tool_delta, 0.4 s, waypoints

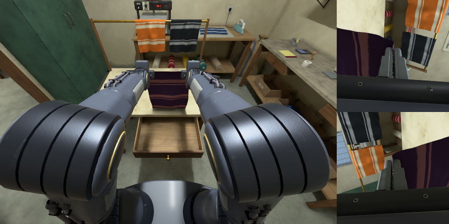R 101 349 555, 0 41 91, -1 91 -41, 2. L -106 349 555, 0 42 91, 0 -91 42, 2. Base. Head 0 50. Camera 1509, 0 77 64, 100 0 0

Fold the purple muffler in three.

R500528497495500500498 L500472497504500500498 B500499500 E500500
